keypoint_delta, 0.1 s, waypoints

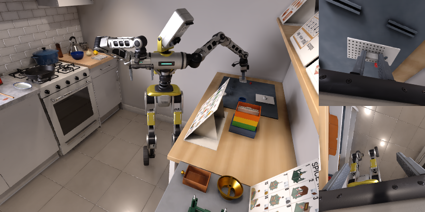R -102 448 1023, 0 100 0, -100 0 -7, 110. L 768 675 1564, 20 98 -6, 31 -1 95, 27. Base. Camera 1632, 0 53 85, 100 0 0

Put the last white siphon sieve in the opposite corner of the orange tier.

R500500499500500501500500501 L496479446490500466502500518 B500500500
